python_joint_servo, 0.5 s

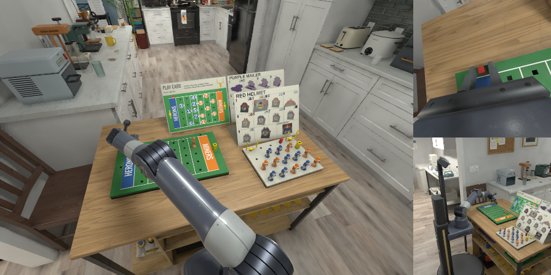R joints -33 80 24 -31 44 51, 767 370 56, 65 0 -76, -1 -100 -1, 29. Torso joints 476. Base. Head -14 44. Camera 22 134 726, 70 -18 -69, -25 -97 0
arm.servo_j([-0.581, 1.404, 0.423, -0.537, 0.770, 0.883])
arm.gripper.move(0.029)
torso.move(0.476)
base.move(0.000, 0.000, 0.000)
head.move(-0.252, 0.761)

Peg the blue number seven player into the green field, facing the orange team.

arm.servo_j([-0.532, 1.173, 0.669, -0.483, 0.749, 0.801])
